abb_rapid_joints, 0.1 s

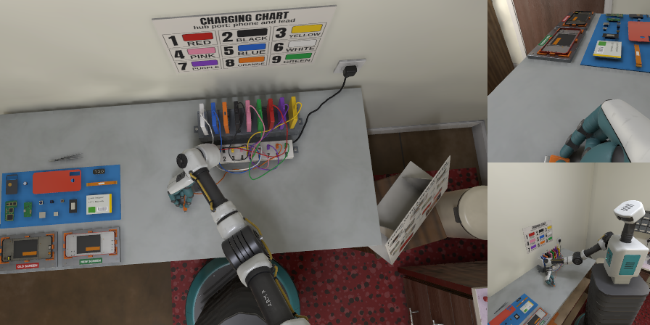R joints 42 9 39 54 -93 -49, 486 -155 835, -52 33 -79, 59 81 -6, 0, tips 17 39 123, 16 57 125, 7 44 69, -10 41 61, -21 40 56. Torso joints 430. Base. Camera 295 -275 2091, 14 -10 -99, -64 -77 -1
MoveAbsJ [42.5,8.5,39.0,53.6,-93.0,-48.8], vmax, fine, tool0;
g_MoveTo 0.0;
Set_thumb [16.9,38.9,123.3];
Set_index [16.4,56.9,124.6];
Set_middle [6.7,44.1,68.7];
Set_ring [-9.6,40.6,61.3];
Set_little [-21.4,40.1,55.5];
Set_torso [430.3];
Set_base [0.0,0.0,0.0];

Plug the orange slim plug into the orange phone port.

MoveAbsJ [42.2,8.4,40.3,53.3,-93.9,-48.3], vmax, fine, tool0;
g_MoveTo 0.3;
Set_thumb [16.8,36.3,123.3];
Set_index [16.5,60.0,124.7];
Set_middle [6.7,44.1,67.7];
Set_ring [-9.7,40.7,61.3];
Set_little [-22.1,40.1,55.2];
Set_base [0.0,0.3,0.0];
